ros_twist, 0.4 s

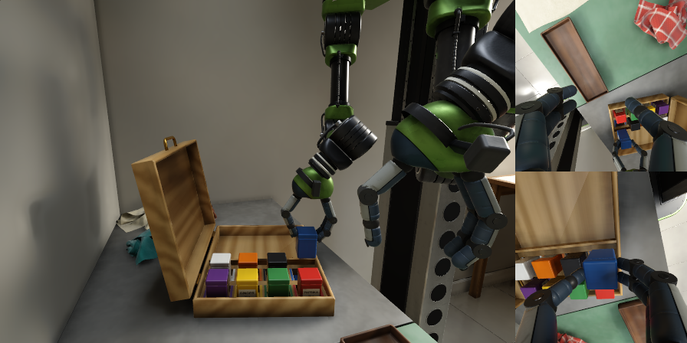R 381 183 125, 8 -3 -100, -96 27 -8, 39, tips 0 -28 145, 12 28 146, -12 28 146. L 396 490 254, 8 -5 -100, 86 -49 9, 69, tips 0 43 145, 12 -42 146, -12 -43 146. Base. Camera 639 715 399, -25 -94 -22, -97 26 0

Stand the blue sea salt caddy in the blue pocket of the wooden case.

right_twist: {linear: {x: 0.012, y: 0.008, z: -0.057}, angular: {x: 0.00, y: 0.01, z: 0.00}}
right_gripper: {position: 0.024}
right_thumb: {thumb_x: 0.000, thumb_y: 0.000, thumb_z: 0.000}
right_index: {index_x: 0.000, index_y: 0.000, index_z: 0.000}
right_middle: {middle_x: 0.000, middle_y: 0.000, middle_z: 0.000}
left_twist: {linear: {x: 0.000, y: 0.000, z: 0.000}, angular: {x: 0.00, y: 0.00, z: 0.00}}
left_gripper: {position: 0.069}
left_thumb: {thumb_x: 0.000, thumb_y: 0.000, thumb_z: 0.000}
left_index: {index_x: 0.000, index_y: 0.000, index_z: 0.000}
left_middle: {middle_x: 0.000, middle_y: 0.000, middle_z: 0.000}
cmd_vel: {linear: {x: 0.000, y: 0.000}, angular: {z: 0.000}}
